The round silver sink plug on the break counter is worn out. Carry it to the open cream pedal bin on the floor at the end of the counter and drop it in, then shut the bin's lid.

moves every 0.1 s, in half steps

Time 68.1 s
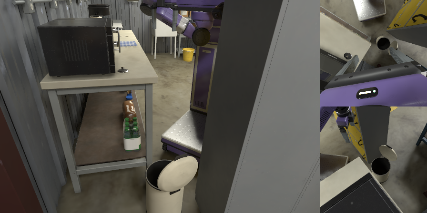C529 R507536531500600500584500445110e485509603

R501498502500500500462
R494508505498502501500
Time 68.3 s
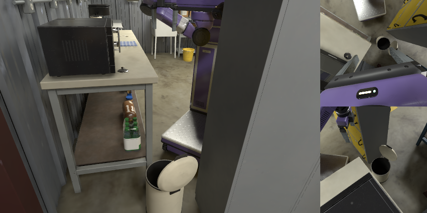C529 R506537531500600500584500445104e485509603

R479524509497506502500e495510529
R463542514494510505500e492518549
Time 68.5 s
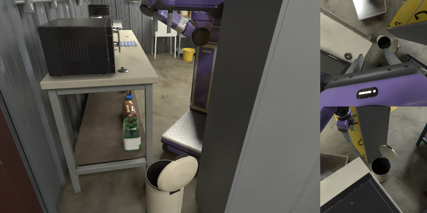C529 R503540532499600499582500443072e484510606

R449556522492514506500e487534558
R438562525489518506500e485546562
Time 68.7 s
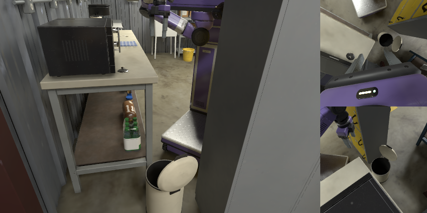C529 R497547535496600496578500438072e483513612

R434562526491520507500
R428558528490524510500e496538564
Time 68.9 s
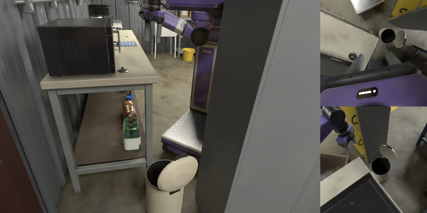C529 R489555538493599492573500432072e481519619

R424552529491528512500e506522566
R422544530493530513500
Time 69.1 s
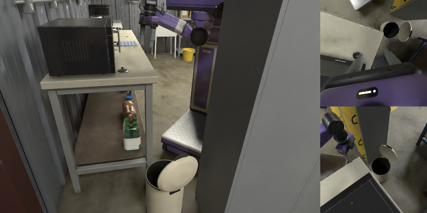C529 R480561541487599490565501424072e482521626

R424536529493530513500
R422534527493530513500
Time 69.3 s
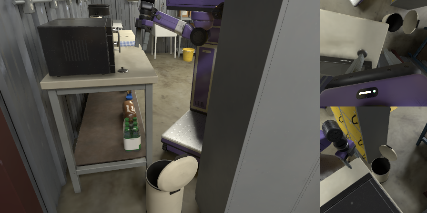C529 R472565544482598489555501417072e482524631

R422536527493530513500
R425538528493528513500
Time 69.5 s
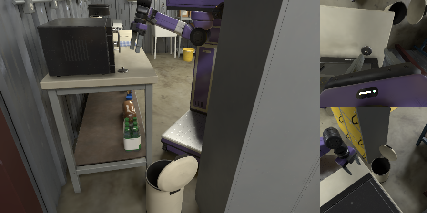C529 R461570548475596489543501410072e483528637

R430540527493526513500
R444534523493522511500
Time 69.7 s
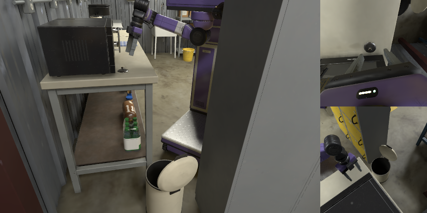C529 R455574550471595489537501407072e483530639

R461524515495516506500
R478512507498508504500
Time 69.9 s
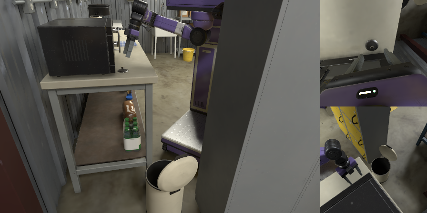C529 R451576551469594489532500405072e484532641

R492504503500502503500
hold
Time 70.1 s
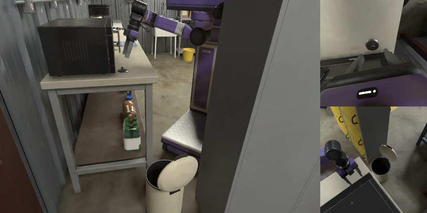C529 R451577552468594489532500405072e484533641

hold
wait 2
R503496500
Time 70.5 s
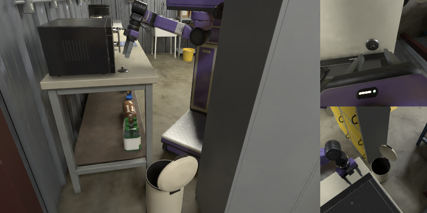C529 R451577552468594489532500405072e484533641

R503494500
hold
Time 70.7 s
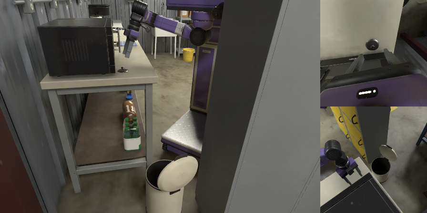C529 R451576552468594489532500405072e484533641

hold
R502500499500500500476
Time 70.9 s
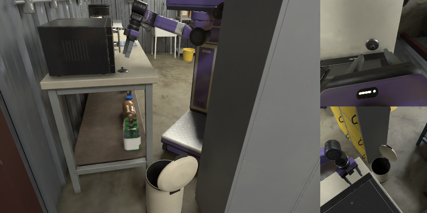C529 R451576552468594489532500405072e484533641

R497516500
R493536501
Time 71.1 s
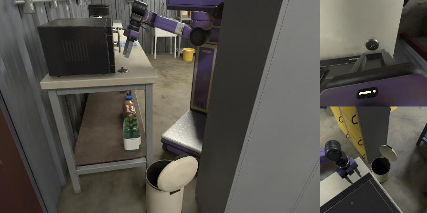C529 R451578551468594489532500405048e483533641

R487552500
R484556499
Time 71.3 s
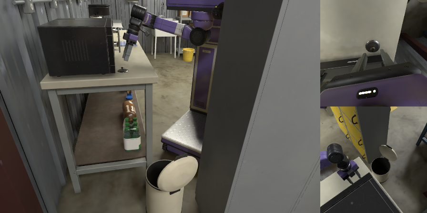C529 R449584551468594489532500405048e483537641

R486552498
R488544497
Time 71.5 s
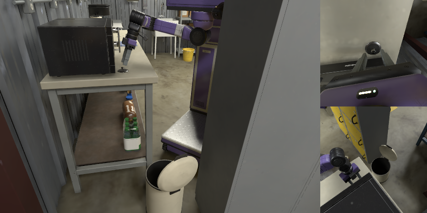C529 R447590551468594489532500405048e482540642

R488534497
R490526497
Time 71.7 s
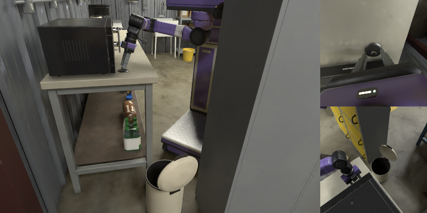C529 R446595551468594489532500405048e482543641

hold
R502502499
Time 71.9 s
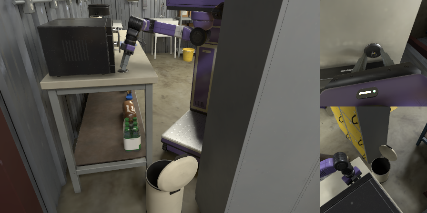C529 R445597551468594489532500405048e482544641

hold
R501498502501502502460
